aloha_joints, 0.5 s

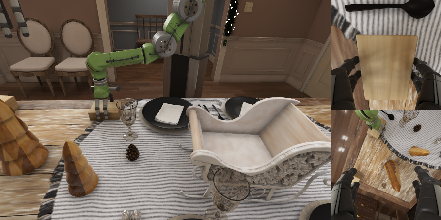R joints -12 85 -25 59 104 166 41, 687 -69 446, 0 0 -100, 26 97 0, 126, tips 18 -74 147, 18 74 147, -18 74 147, -18 -74 147. L joints -37 25 -5 63 149 101 49, 454 -79 32, 0 0 -100, 73 69 0, 116, tips 18 66 147, 18 -66 147, -18 -66 147, -18 66 146. Torso joints 832. Camera 828 622 548, -64 -52 -56, -65 76 3
[-0.641, 0.443, -0.089, 1.103, 2.595, 1.759, 0.858, 0.92, 0.018, 0.066, 0.147, 0.018, -0.066, 0.147, -0.018, -0.066, 0.147, -0.018, 0.066, 0.146, -0.212, 1.479, -0.434, 1.027, 1.817, 2.889, 0.718, 1.00, 0.018, -0.074, 0.147, 0.018, 0.074, 0.147, -0.018, 0.074, 0.147, -0.018, -0.074, 0.147, 0.832]

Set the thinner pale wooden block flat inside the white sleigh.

[-0.641, 0.438, -0.089, 1.108, 2.598, 1.749, 0.862, 0.81, 0.018, 0.057, 0.147, 0.018, -0.057, 0.147, -0.018, -0.057, 0.147, -0.018, 0.057, 0.146, -0.212, 1.479, -0.433, 1.026, 1.819, 2.887, 0.719, 1.00, 0.018, -0.074, 0.147, 0.018, 0.074, 0.147, -0.018, 0.074, 0.147, -0.018, -0.074, 0.147, 0.832]
